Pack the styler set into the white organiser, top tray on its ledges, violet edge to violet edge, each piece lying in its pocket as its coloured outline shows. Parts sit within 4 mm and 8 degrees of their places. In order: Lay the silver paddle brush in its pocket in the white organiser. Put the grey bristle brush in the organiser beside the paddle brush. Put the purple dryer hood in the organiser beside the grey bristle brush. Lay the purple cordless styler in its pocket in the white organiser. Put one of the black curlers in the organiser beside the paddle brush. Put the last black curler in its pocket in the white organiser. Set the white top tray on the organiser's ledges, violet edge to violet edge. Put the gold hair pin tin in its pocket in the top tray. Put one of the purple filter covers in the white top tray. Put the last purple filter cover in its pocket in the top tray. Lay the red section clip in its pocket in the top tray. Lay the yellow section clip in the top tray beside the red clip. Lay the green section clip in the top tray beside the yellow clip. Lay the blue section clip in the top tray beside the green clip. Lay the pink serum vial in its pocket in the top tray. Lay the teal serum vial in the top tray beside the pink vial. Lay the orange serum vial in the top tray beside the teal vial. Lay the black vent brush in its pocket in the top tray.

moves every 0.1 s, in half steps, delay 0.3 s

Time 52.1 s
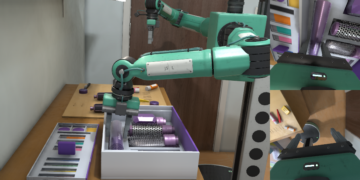C516 R524554691499600500512500599110e574523766 L489602471489599500599511507045e586532456

L485476605501436496500
Re499502499 L485492619503426494500e428488520
L485494619503426497500e423486526
L485494619504426499500e421486530
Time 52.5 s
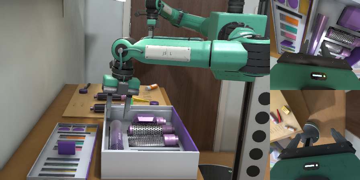C516 R524554691499600501512500599110e574522766 L488587479491600498596510525045e583531456

L487498620506424497500e421490533
L485500622506424497500e419490538
L485506619504426499500
L485512613506430500500
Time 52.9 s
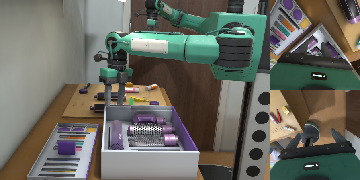C516 R524554691499600500512500599110e574523766 L484586505496600496569506573045e568529461

L486518604506436500500
L490516577504452501500
L495512551504468501500
L499504524503484500500
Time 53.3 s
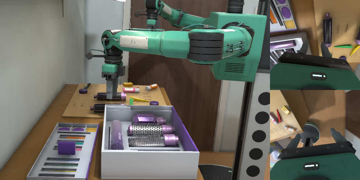C516 R524554692499600500512500599110e574523766 L481588531500600498520502598045e551528470

hold
hold
hold
hold
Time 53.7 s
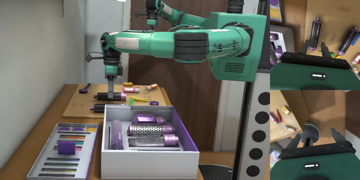C516 R524554692499600500512500599110e574523766 L479591543500600500494500600045e543529476

L501500499
hold
hold
L503498500
hold
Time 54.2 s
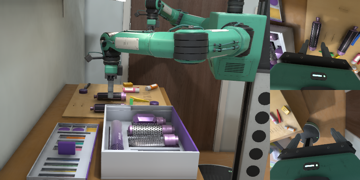C516 R524554692499600500512500599110e574523766 L479591543500600500494500600045e543529476

hold
L500516497500500500512e497496503
Re499500499 L497536494e493504502
L497548497499502501500
L501554499
L503546500
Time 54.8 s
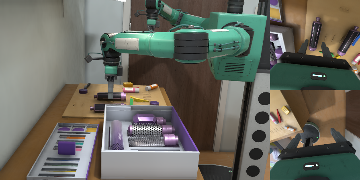C516 R524554692499600500512500599110e574523766 L479593542500600500494500600057e543528476

L503530500
L503514500
L503504500
hold
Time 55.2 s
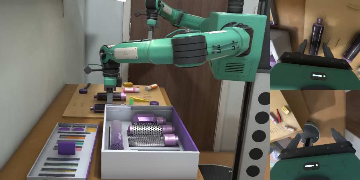C516 R524554691499600500512500599110e574523766 L478603542500600500495500600057e542532476

hold
hold
L501498501500500500475
hold
hold
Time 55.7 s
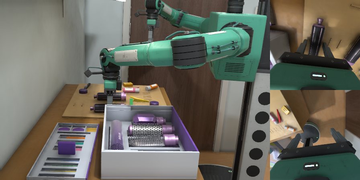C516 R524554692499600500512500599110e574523766 L478606542500600500495500600057e542533476

hold
L501486499
L501466499500500500492
L510442484
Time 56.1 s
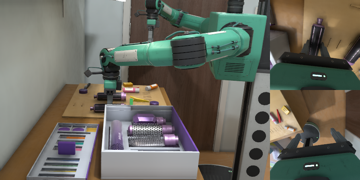C516 R524554692499600500512500599110e574523766 L478606542500600500495500600037e542533476

L522422460
L533416437500498500500
L541424420e571478455
L546442406
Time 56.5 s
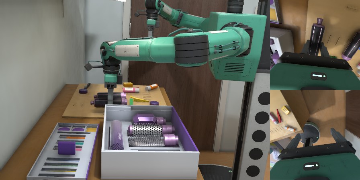C516 R524554692499600500512500599110e574523766 L480597539500600499495501600037e544531475

L550468399
L553490393
L556500390500498500500
L556508390
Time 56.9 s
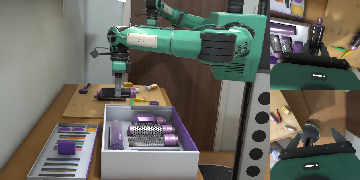C516 R524554691499600500512500599110e574523766 L487583524499600500494500600037e560527465

L554514391
L556516393
L556518393499498499500
L554518391
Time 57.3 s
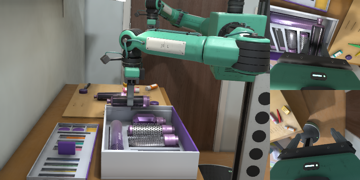C516 R524554691499600500512500599110e574523766 L500584497499600500493500600037e582531457

L554518391e571512499
L552518397e562516502
L552520403
L541524426
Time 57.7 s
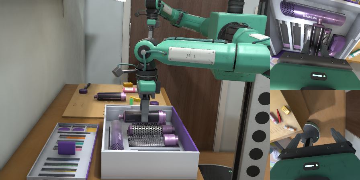C516 R524554691499600500512500599110e574523766 L512588473500600500493500600037e601533454

L522532460
L507528487
hold
L504500501
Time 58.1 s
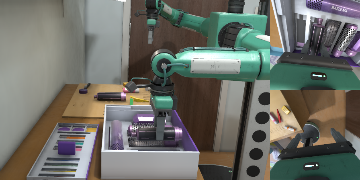C516 R524554691499600501512500599110e574523766 L521594454500600500492499600037e614535454

hold
hold
hold
L500496503
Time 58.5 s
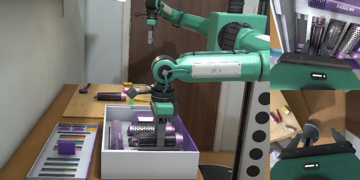C516 R524554691499600500512500599110e574523766 L522597453500600500492500600037e615535455

hold
L500496503
hold
hold
hold
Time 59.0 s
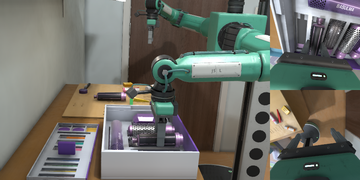C516 R524554691499600500512500599110e574523766 L521597453500600500492500600037e615535455

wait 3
L501510501500498506500
L500524500499498510500
L500528500500500508500
L501524501
L506514503499500501500
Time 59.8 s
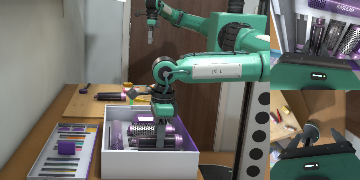C516 R524554691499600500512500599110e574523766 L521599453497600500491500600037e615535455

L509504503
L507500501500500497500
L504504501501500493500
L501506501500500492500
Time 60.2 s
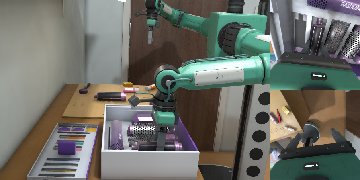C516 R524554691499600501512500599110e574523766 L521604453495600500492500600037e616535455

L500506500500500494500
L500502500500500497500
hold
hold
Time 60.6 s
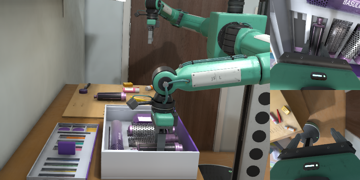C516 R524554691499600500512500599110e574523766 L521605453499600500492500600037e614534454

hold
L503498503500500500510
L503498503500500500506
hold
hold
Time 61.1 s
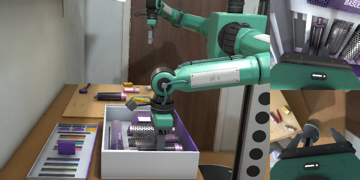C516 R524554691499600500512500599110e574523766 L521605453500600500492500600037e613534454

L501492501
L501482501
L501468501e504510501
L500454503e503508500
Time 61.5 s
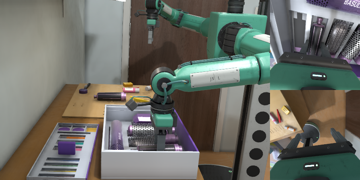C516 R524554691499600500512500599110e574523766 L522605453500600500492500600043e613534454

L491448524
L477450561
L461456593
L454470608
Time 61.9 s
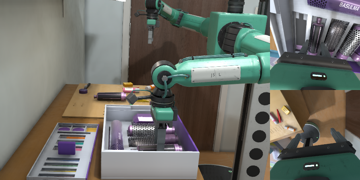C516 R524554691499600501512500599110e574523766 L521599453500600500492500600043e614535455

L453480615
L451482617
L451482617
L451482617501502501500
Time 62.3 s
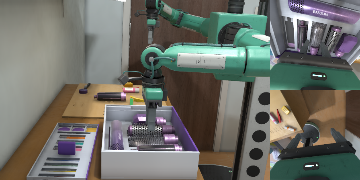C516 R524554691499600500512500599110e574523766 L515591468500600500492500600043e605534454

L453486618
Re499502499 L453492615e397482526
L451496617
L451496617
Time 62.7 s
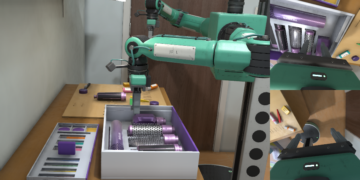C516 R524554691499600501512500599110e574523766 L503587496500600500492500600043e587532456

L453502618
L451504617e394490559
L451506617e397488567
L453508615e404494571
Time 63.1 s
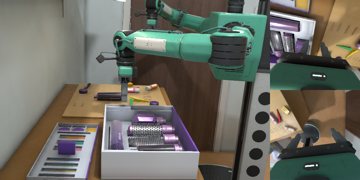C516 R524554691499600500512500599110e574523766 L492587522500600499493501600043e564528463

L453506615e407498580
L453506615501502501500e413494585
L454508614
L455508610
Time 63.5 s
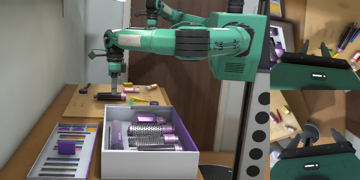C516 R524554692499600500512500599110e574523766 L481588547501600500492500600043e541526477

L462506591
L474504564
L485500536
L496498513
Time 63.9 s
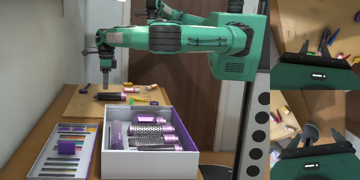C516 R524554692499600500512500599110e574523766 L470590573501600500493500600043e523526497

hold
hold
hold
hold
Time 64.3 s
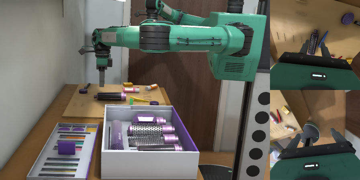C516 R524554692499600500512500599110e574523766 L466591582501600500493500600043e518527505

hold
L503500497
L503500494
hold
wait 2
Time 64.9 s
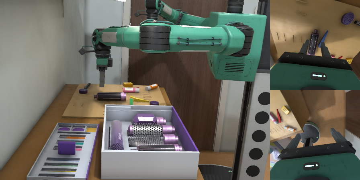C516 R524554692499600500512500599110e574523766 L466591582500600500493500600043e518527505

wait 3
L487504499500502500503
L472512498
L463526498e485508527
L462538496499500501500
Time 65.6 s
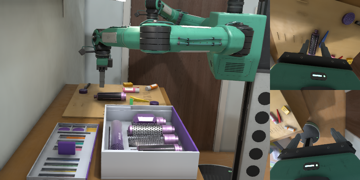C516 R524554692499600500512500599110e574523766 L466591581500600500493500600043e518527504

L476544499
L494546497
L501538499
L501526499
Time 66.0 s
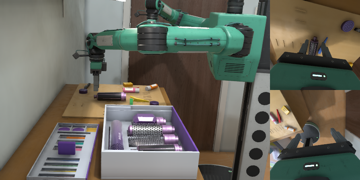C516 R524554692499600500512500599110e574523766 L459597581500600500494500600046e516529509

L503514500
hold
hold
hold
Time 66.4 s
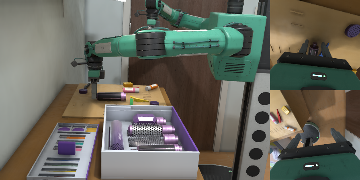C516 R524554692499600500512500599110e574523766 L458605581500600500494500600046e515534510

hold
L499498499
L496498499
hold
hold
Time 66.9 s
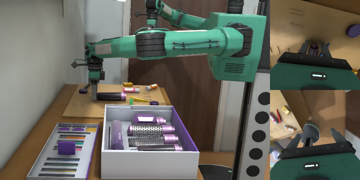C516 R524554692499600500512500599110e574523766 L458606581500600500494500600046e515534510

hold
hold
hold
L501498499500502500463
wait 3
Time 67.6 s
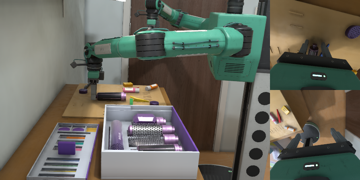C516 R524554692499600500512500599110e574523766 L457606581500600500494500600046e515534510

hold
hold
L503486500
L503462500
L507440481
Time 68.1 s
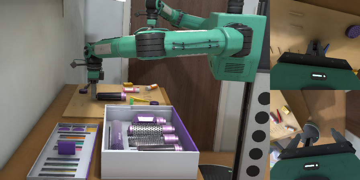C516 R524554692499600500512500599110e574523766 L457606581500600500495500600015e515534510

L517428450500498500500e522464460
Re497498497 L528438416e540470430
L536456390e555480417
Re501492501 L540472378
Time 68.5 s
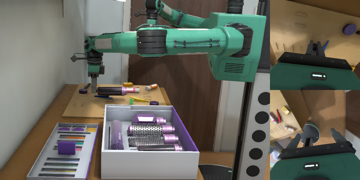C516 R524554692499600500512500599110e574523766 L458597578500600500495500600015e516531508

L541478376
L541474376
L541476376
L541476376500498497500
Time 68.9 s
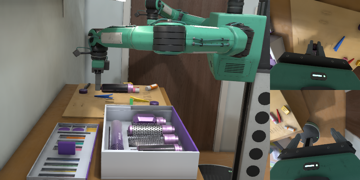C516 R524554692499600500512500599110e574523766 L465588555499600500494500600015e528525490

L543480378
L541486376
L541496376
L541506376
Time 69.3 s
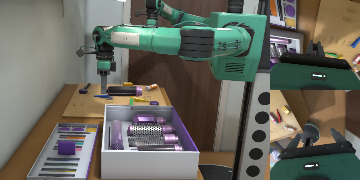C516 R524554692499600500512500599110e574522766 L474584527500600500494500600015e547526473

L541510376
L541510376
L541510376
L542512379497498500500
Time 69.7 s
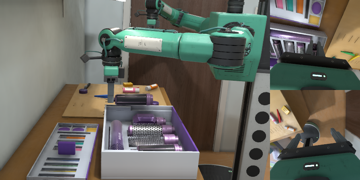C516 R524554691499600500512500599110e574522766 L483584500500600501494499600015e566529462

L542510379
L541510376
L543510375
L542514382
